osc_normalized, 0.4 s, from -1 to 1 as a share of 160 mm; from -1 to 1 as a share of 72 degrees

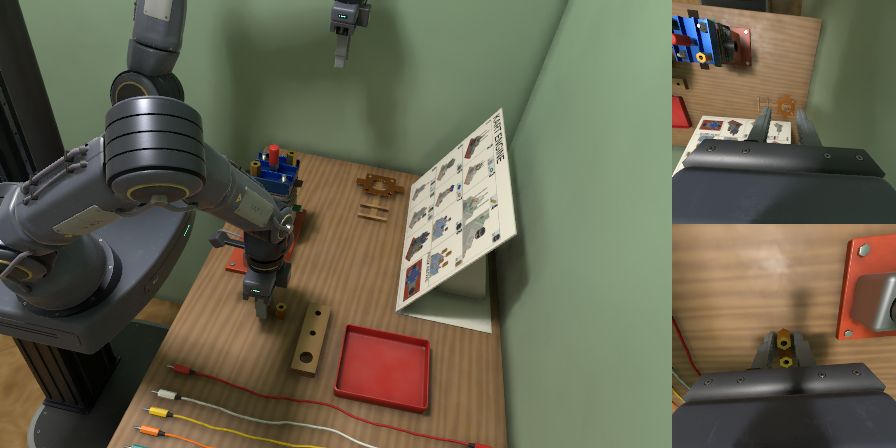R 377 -52 845, 0 0 -100, 1 100 0, 28. L 416 380 1158, 0 0 -100, 0 100 0, 36. Base. Camera 543 -636 1623, -7 73 -68, 98 18 10

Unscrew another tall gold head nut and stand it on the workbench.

[-0.001, 0.045, 0.605, 0.000, -0.001, -0.041, 0.49, -0.001, -0.002, 0.001, 0.000, 0.000, 0.000, 0.35, 0.000, 0.000, 0.000]
